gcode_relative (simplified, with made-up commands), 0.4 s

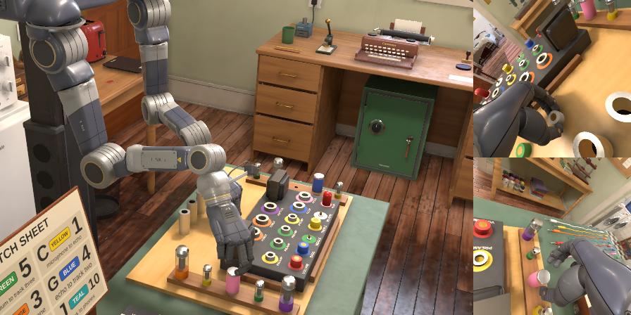R 546 -297 948, 0 0 -100, 80 -60 0, 43, tips 15 18 124, 24 76 126, 6 76 126, -10 40 66, -22 40 59. L 413 -41 870, 0 0 -100, -97 25 0, 22, tips 15 -26 125, 24 -63 126, 6 -63 126, -10 -40 66, -22 -39 59. Base. Camera 894 -1287 1754, -30 83 -46, 93 37 6

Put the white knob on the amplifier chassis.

T1 G91 G1 X0.0 Y0.0 Z0.0 A0.0 B0.0 C0.0 S43.4
T2 G91 G1 X30.4 Y11.9 Z46.2 A-0.1 B-0.2 C1.2 S5.0
T2 M100 (thumb) 0.8 -12.6 -2.3
T2 M100 (index) -0.6 6.6 -1.6
T2 M100 (middle) 0.0 -0.3 -1.5
T2 M100 (ring) 0.0 0.5 -2.5
T2 M100 (little) 0.8 -0.2 -1.2
